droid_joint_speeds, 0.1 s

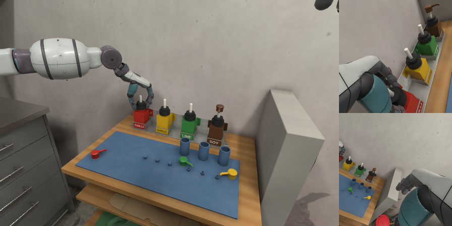R joints 131 70 -52 122 -88 108 -130, 521 -330 509, 0 0 -100, 100 0 0, 119, tips 21 -14 152, 30 130 154, 6 130 155. L joints 112 43 -87 80 84 -53 4, 905 205 122, 0 1 -100, -84 54 0, 41, tips 22 -24 153, 30 -87 155, 6 -85 154. Torso joints 450. Camera 255 -270 472, 80 40 -44, 46 -89 2

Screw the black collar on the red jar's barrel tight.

[0.00, 0.00, 0.00, 0.00, 0.00, 0.00, 0.00, 0.00, 0.000, 0.000, 0.000, 0.000, 0.000, 0.000, 0.000, 0.000, 0.000, -0.19, -0.16, 0.39, -0.51, 0.90, -0.45, -1.90, 0.78, 0.000, 0.000, 0.000, 0.000, 0.000, 0.000, 0.000, 0.000, 0.000, 0.000]
